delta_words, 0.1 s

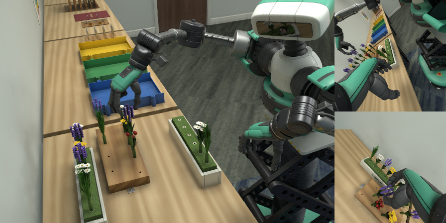R -154 534 885, -1 100 0, -85 -1 -53, 36, tips 15 20 124, 24 71 125, 7 71 125, -10 41 57, -22 41 52. L 225 577 678, -1 100 0, 46 1 -89, 68, tips 15 -5 124, 21 -88 125, 4 -88 126, -13 -89 121, -27 -88 109. Base. Camera 807, -3 53 85, 100 5 0

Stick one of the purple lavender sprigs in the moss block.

R right 50 up 14 away 15 tipaway 0 close 15t501511498i499495499m500495498r499501499l500500500 L right 0 open 1t500500500i500499500m500500500r500500500 B500500500
